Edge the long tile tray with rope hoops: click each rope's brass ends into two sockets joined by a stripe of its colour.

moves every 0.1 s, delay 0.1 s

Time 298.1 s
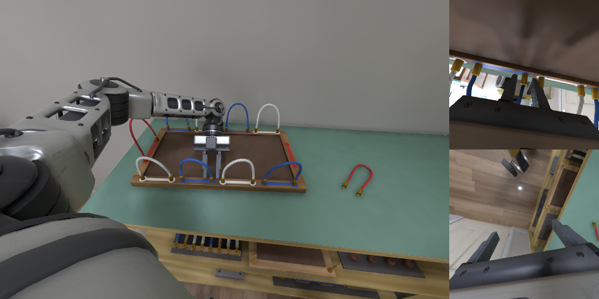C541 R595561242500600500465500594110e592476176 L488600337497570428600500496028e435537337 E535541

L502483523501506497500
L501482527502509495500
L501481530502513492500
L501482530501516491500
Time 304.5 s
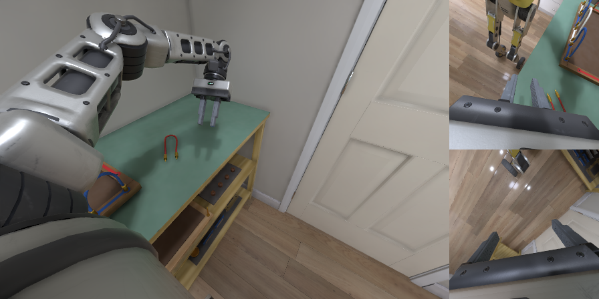C541 R596561242500600500465500594110e593477178 L484567359483575436403500526028e452513339 E535541

L502501502 B543500499
B553500499
B559500500
B561500500
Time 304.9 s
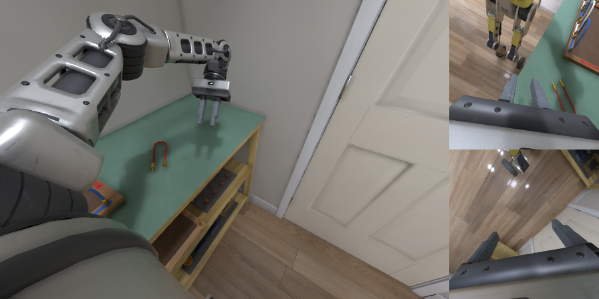C541 R596561242500600500465500594110e592477176 L484567359483575436403500526028e451513338 E535541

B559500499
B553500499
B543500500
B531500500
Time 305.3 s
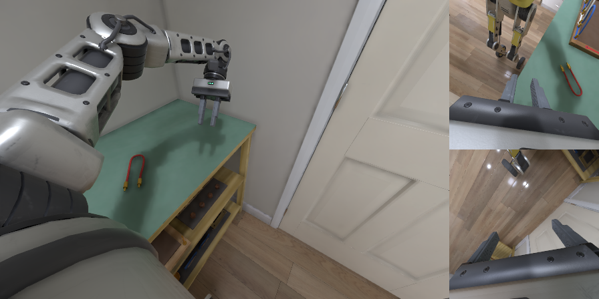C541 R595561242500600500465500594110e593476177 L484567359483574435403500526028e452513339 E535541

B518500500
B505500503
B499500513
B498500528
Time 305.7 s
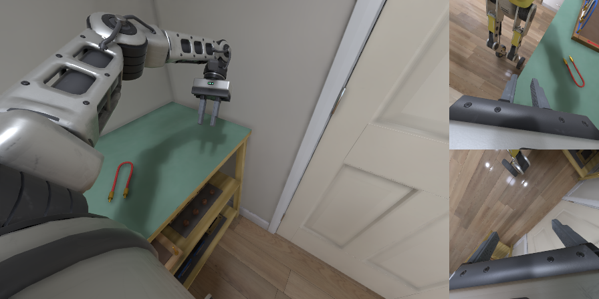C541 R595561242500600500465500594110e592476177 L484567359483574435403500526028e450513337 E535541

R499500501 L499500501500499500500 B500500543
L499501501 B501500555
R500500501 B501500564
B500500570
